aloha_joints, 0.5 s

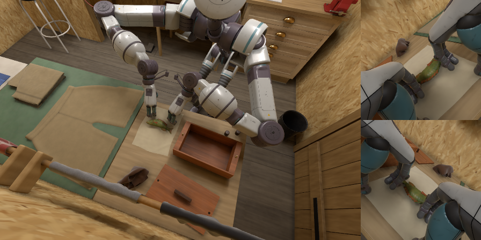R joints 131 55 -102 134 -125 57 -123, 615 -80 821, 2 2 -100, 84 54 3, 44, tips 22 25 153, 30 88 155, 6 89 155. L joints 106 42 -76 140 41 -104 90, 575 55 820, 2 0 -100, -100 -6 -2, 42, tips 22 -25 152, 30 -89 154, 6 -86 154. Torso joints 277. Camera 974 356 1690, -40 -27 -88, -59 81 2
[1.846, 0.728, -1.332, 2.442, 0.709, -1.822, 1.567, 0.35, 0.022, -0.025, 0.152, 0.030, -0.089, 0.154, 0.006, -0.086, 0.154, 2.290, 0.968, -1.785, 2.330, -2.187, 0.991, -2.149, 0.37, 0.022, 0.025, 0.153, 0.030, 0.088, 0.155, 0.006, 0.089, 0.155, 0.277]

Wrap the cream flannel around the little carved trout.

[1.845, 0.728, -1.334, 2.442, 0.703, -1.821, 1.566, 0.33, 0.021, -0.028, 0.154, 0.030, -0.088, 0.155, 0.006, -0.088, 0.155, 2.287, 0.969, -1.786, 2.330, -2.192, 0.989, -2.149, 0.36, 0.021, 0.025, 0.154, 0.030, 0.089, 0.154, 0.006, 0.089, 0.155, 0.277]
